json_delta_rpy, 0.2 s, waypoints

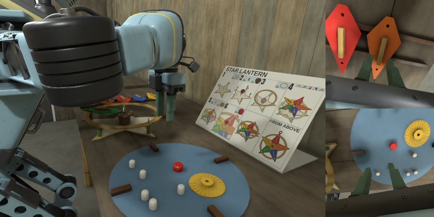R 427 -335 155, 0 -1 -100, 21 -98 1, 38. L 350 387 72, -1 0 -100, -100 -7 1, 31. Base. Camera 214 -819 338, 37 88 -30, 92 -38 3

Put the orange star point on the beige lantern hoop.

{"right": {"position": {"x": 0.2, "y": 0.1, "z": -0.2}}, "left": {"position": {"x": 0.0, "y": 0.0, "z": -19.0}}, "base": {"forward": -0.2, "left": -0.1, "turn_left": 0.0}}
